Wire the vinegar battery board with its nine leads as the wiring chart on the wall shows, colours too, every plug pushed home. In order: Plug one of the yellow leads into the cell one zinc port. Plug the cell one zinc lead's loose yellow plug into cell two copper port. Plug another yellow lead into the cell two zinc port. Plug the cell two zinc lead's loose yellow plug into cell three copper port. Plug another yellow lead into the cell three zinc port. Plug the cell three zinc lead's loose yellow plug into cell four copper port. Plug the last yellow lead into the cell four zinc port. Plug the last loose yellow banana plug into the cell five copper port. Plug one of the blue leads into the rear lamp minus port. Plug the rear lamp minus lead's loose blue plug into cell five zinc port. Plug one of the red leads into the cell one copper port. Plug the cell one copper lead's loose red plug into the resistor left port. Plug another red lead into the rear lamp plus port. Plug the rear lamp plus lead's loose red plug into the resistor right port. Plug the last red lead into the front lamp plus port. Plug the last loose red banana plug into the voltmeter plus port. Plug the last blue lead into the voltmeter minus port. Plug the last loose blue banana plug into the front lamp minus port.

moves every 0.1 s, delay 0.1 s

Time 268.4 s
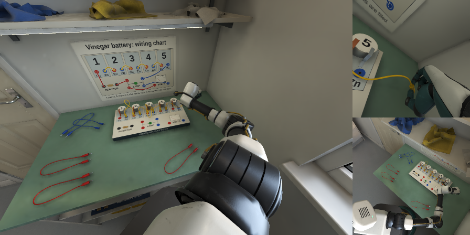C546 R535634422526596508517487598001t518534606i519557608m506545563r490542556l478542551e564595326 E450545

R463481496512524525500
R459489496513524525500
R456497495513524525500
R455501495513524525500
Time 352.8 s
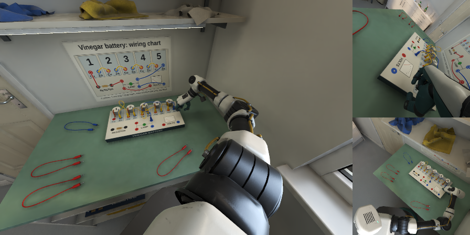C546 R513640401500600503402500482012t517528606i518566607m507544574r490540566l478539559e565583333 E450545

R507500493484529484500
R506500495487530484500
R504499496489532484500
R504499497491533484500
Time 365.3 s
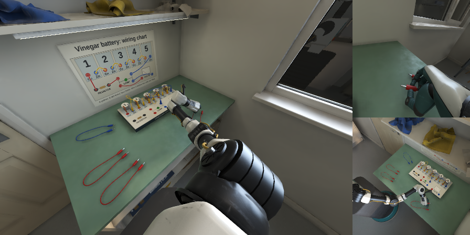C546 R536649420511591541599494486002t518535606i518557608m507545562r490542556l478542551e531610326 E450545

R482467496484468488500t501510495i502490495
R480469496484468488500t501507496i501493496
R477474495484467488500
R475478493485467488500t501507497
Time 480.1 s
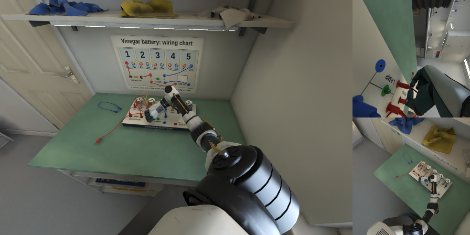C546 R455640385426562526467500406000t518535607i518557608m506543574r490540566l478539560e532608326 E455545

Rt500503500i500499500
Rt500503500i500501500
Rt500503499
Rt500504499
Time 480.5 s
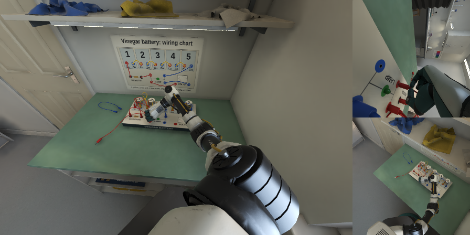C546 R455640385426562526467500406000t517537607i519556608m506543574r490540566l478539560e532608326 E455545

Rt500505500
hold
Rt501504497i501494497l501500499
Rt502513491i503485491m500500497r500500497l501500497
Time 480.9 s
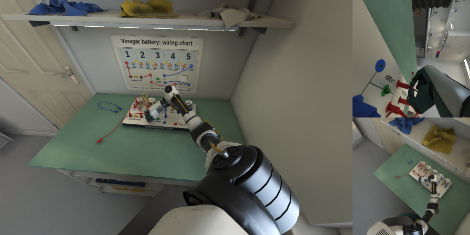C546 R455640385426562526467500406000t517540607i519557609m506543574r490540566l478539560e532608326 E455545

Rt504520484i505478484
Rt504523482i505477482m500500497r500500497l501500497
Rt504521484i505478484m500500497r500500497l501500497
R500498499t503518487i504482487m500500497r500500497
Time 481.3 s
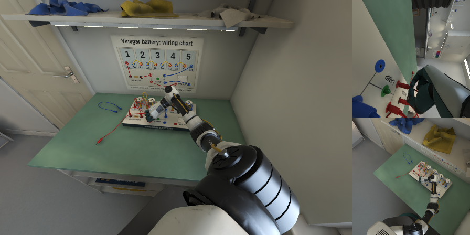C546 R455640385426562526467500406000t517540607i519556609m507544571r490540563l479539556e532608326 E455545

Rt503516489i504483489m500500497r500500497l500500498
Rt503518487i504481487m500500497r500500497l500500498
R500500499t504520485i505479485m500500497l500500498
R500502499t503518487i504481487m500500497r500501497l500501498
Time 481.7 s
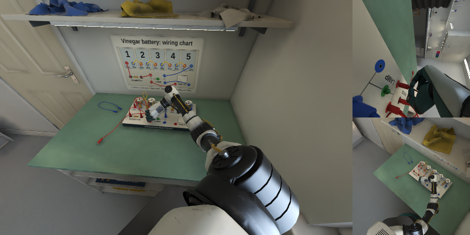C546 R455640385426562526467500406000t517540607i518556609m507544567r490540559l479539554e532608326 E455545

R500504499t504520485i505479485m500500497
R500506499t504522483i505477483m500501498l500501499
R500507499t505523482i506477481r499501499l500501499
R501508499m500501499
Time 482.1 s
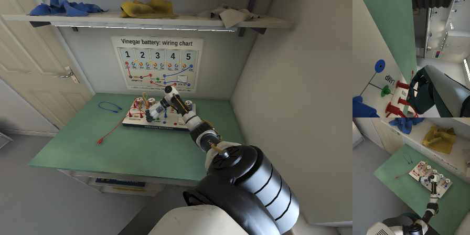C546 R455640386426561526467500406000t517540606i518556609m507544563r490541557l479540552e531608326 E455545

Rr500502499l500501499
Ri506476482
R500506500
hold
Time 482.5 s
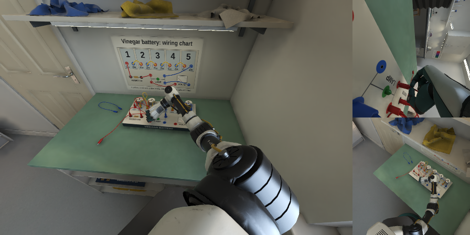C546 R455641386426561526467500406000t516540606i518556609m507545563r490542556l478542551e532608326 E455545

hold
hold
hold
hold
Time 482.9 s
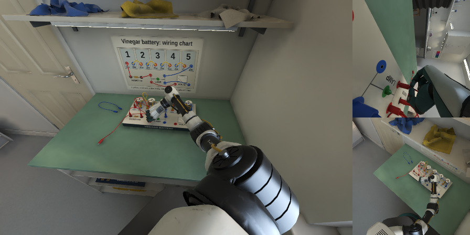C546 R455641386426561526467500406000t516540606i518556609m507545563r490543556l478542551e531608327 E455545

R500507500
R500510500
R500512499
R501514499
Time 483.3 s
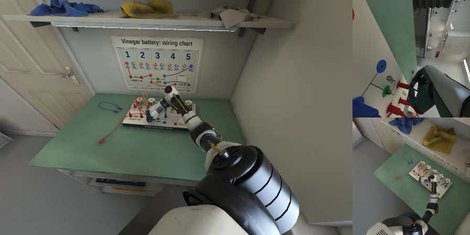C546 R455641386425561526467500406000t516541606i518556609m507545563r490543556l478542551e531608327 E455545

R501515500
R501515500
R500513499
R500514499
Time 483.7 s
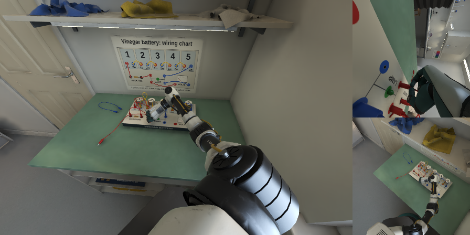C546 R455642386425561526467500406000t516541606i518556609m507545563r490543556l478542551e531608327 E455545

R500515499
hold
hold
hold
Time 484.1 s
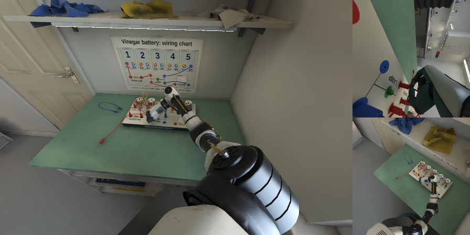C546 R455642386425561527467500406000t516541606i518556609m507545563r490543556l478542551e530608327 E455545

hold
hold
hold
hold
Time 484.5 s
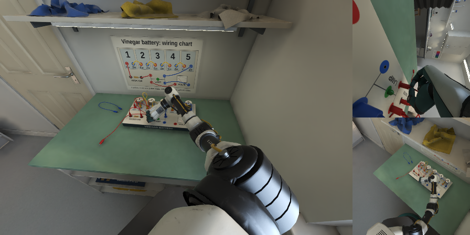C546 R455642387425561527467500406000t516541606i518556609m507545563r490543556l478542551e530608327 E455545

hold
hold
hold
hold
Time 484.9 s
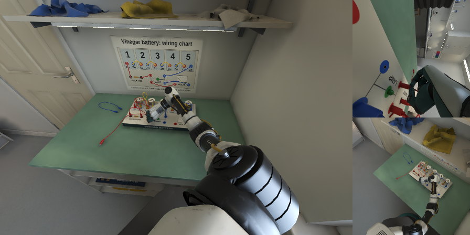C546 R455642387425561527467500406000t516541606i518556609m507545563r490543556l478542551e530608327 E455545

hold
hold
hold
hold
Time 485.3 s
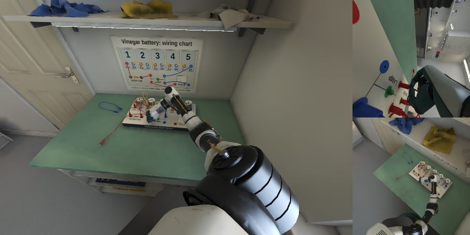C546 R455642386425561527467500406000t516541606i518556609m507545563r490543556l478542551e530608327 E455545

hold
hold
hold
hold
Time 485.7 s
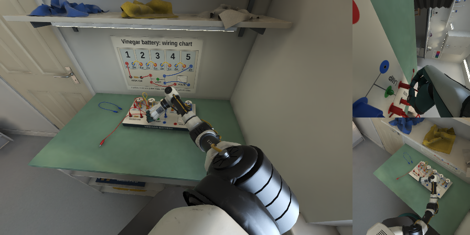C546 R455642386425561527467500406000t516541606i518556609m507545563r490543556l478542551e530608327 E455545

hold
hold
hold
hold
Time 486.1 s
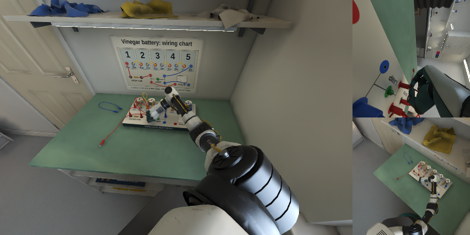C546 R455642386425561527467500406000t516541606i518556609m507545563r490543556l478542551e530608327 E455545

hold
hold
hold
hold
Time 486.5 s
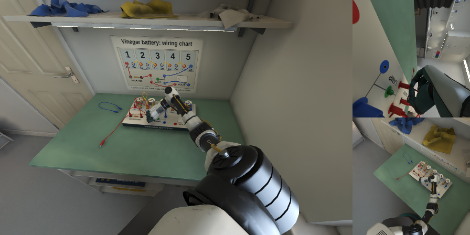C546 R455642386425561527467500406000t516541606i518556609m507545563r490543556l478542551e530608327 E455545

hold
hold
hold
hold
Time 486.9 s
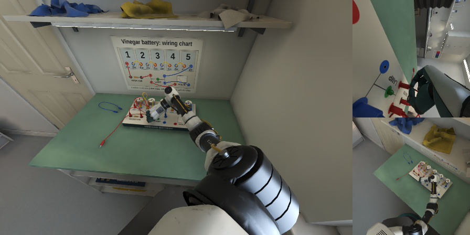C546 R455642386425561527467500406000t516541606i518556609m507545563r490543556l478542551e530608327 E455545

hold
hold
hold
hold
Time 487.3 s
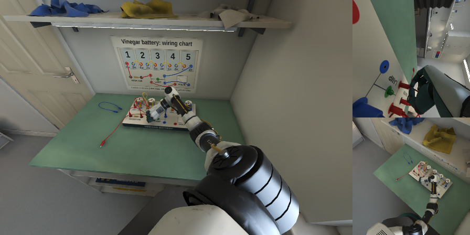C546 R455642386425561527467500406000t516541606i518556609m507545563r490543556l478542551e530608327 E455545

hold
hold
hold
hold
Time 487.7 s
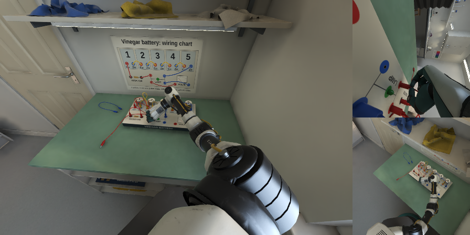C546 R455642386425561527467500406000t516541606i518556609m507545563r490543556l478542551e530608327 E455545

hold
hold
hold
hold
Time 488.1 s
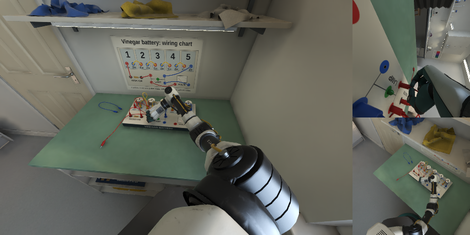C546 R455642386425561527467500406000t516541606i518556609m507545563r490543556l478542551e530608327 E455545

hold
hold
hold
hold
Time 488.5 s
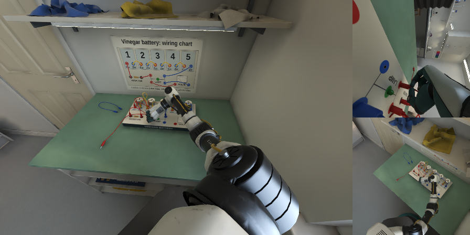C546 R455642386425561527467500406000t516541606i518556609m507545563r490543556l478542551e530608327 E455545

hold
hold
hold
hold
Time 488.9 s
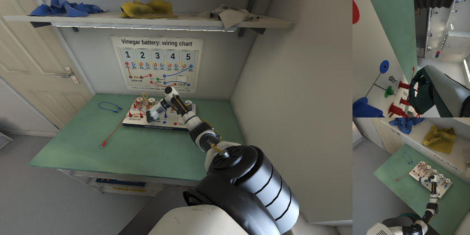C546 R455642386425561527467500406000t516541606i518556609m507545563r490543556l478542551e530608327 E455545

hold
hold
hold
hold
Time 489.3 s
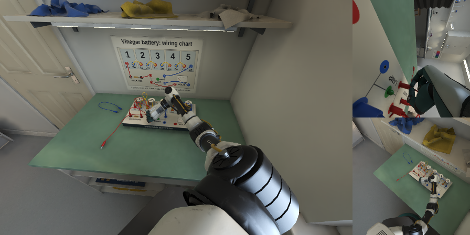C546 R455642386425561527467500406000t516541606i518556609m507545563r490543556l478542551e530608327 E455545

hold
hold
hold
hold
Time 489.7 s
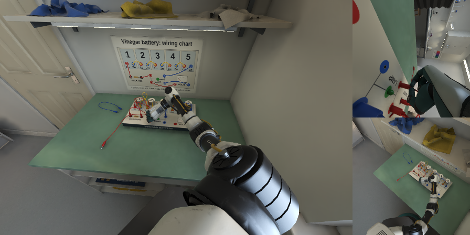C546 R455642386425561527467500406000t516541606i518556609m507545563r490543556l478542551e530608327 E455545

hold
hold
hold
hold
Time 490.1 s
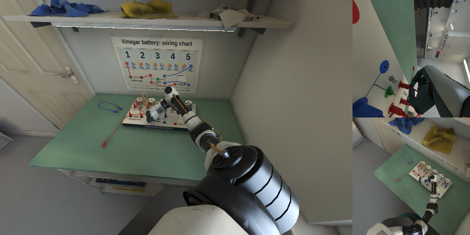C546 R455642386425561527467500406000t516541606i518556609m507545563r490543556l478542551e530608327 E455545

hold
hold
hold
hold
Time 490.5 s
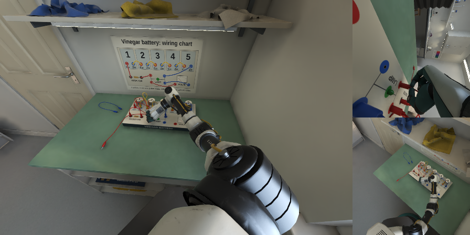C546 R455642386425561527467500406000t516541606i518556609m507545563r490543556l478542551e530608327 E455545

hold
hold
hold
hold
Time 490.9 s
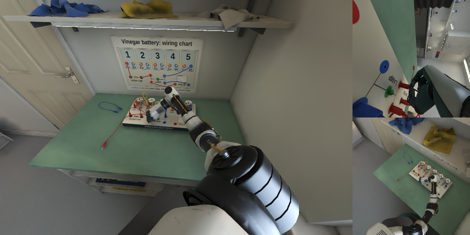C546 R455642386425561527467500406000t516541606i518556609m507545563r490543556l478542551e530608327 E455545

hold
hold
hold
hold
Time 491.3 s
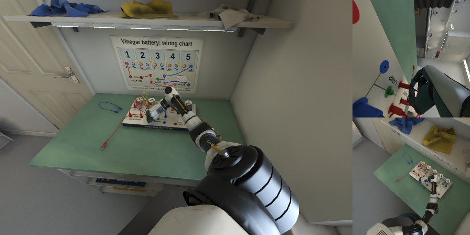C546 R455642386425561527467500406000t516541606i518556609m507545563r490543556l478542551e530608327 E455545

hold
hold
hold
hold
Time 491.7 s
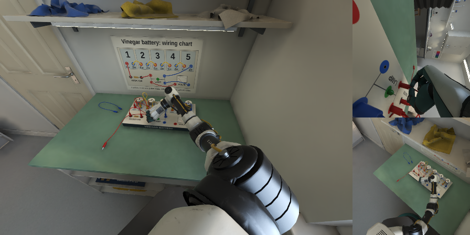C546 R455642386425561527467500406000t516541606i518556609m507545563r490543556l478542551e530608327 E455545

hold
hold
hold
hold
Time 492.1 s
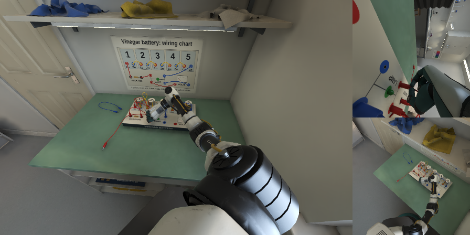C546 R455642386425561527467500406000t516541606i518556609m507545563r490543556l478542551e530608327 E455545

hold
R499498500t505520485i505479483m500500501r499500501l500500501
R500497499t503508495i503490492m500499505r499500503l501498502
R499497499t501494499i500504497m500499509r500498508l501498505
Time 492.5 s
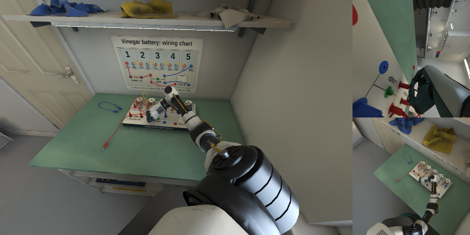C546 R455642386426562526467500406000t517541606i519556609m507545563r490542556l478541551e531608326 E455545

R501498497t500487502i498509499m499501507r500498505l501498507
R504495496t498485503i495510499m499500506r500499503l500499506
R506490496t499491502i497507501r500500502
R509486495t500498499i499502500r500500502
